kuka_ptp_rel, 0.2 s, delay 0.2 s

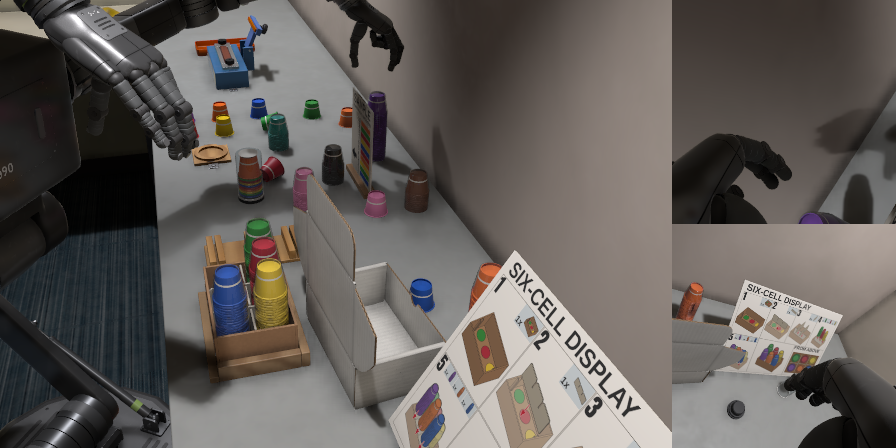R joints 121 42 -69 98 -96 105 -126, 463 -184 440, 0 0 -100, 100 0 0, 96, tips 15 -12 123, 21 106 124, 4 106 125, -13 107 122, -28 104 102. L joints 133 79 -119 59 98 -66 -12, 472 673 245, 0 -1 -100, -98 -18 0, 67, tips 15 -6 125, 24 -87 126, 6 -88 126, -10 -41 66, -21 -39 60. Torso joints 258. Base. Camera 887 -739 745, -28 80 -54, 94 34 0

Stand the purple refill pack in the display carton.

L: PTP_REL {A1 -1.04, A2 0.05, A3 -0.10, A4 0.11, A5 -0.03, A6 1.00, A7 0.44}
L: GRIP(67.0)
